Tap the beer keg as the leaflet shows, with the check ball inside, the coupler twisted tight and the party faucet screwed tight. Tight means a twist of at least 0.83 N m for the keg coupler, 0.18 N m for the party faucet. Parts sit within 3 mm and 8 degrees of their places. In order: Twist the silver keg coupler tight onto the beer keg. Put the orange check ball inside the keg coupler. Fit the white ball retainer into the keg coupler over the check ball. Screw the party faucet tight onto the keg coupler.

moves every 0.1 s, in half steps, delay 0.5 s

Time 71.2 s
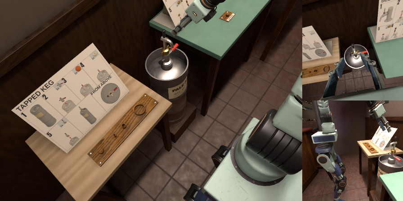C559 R511645416455582535561500579060e582541328

done
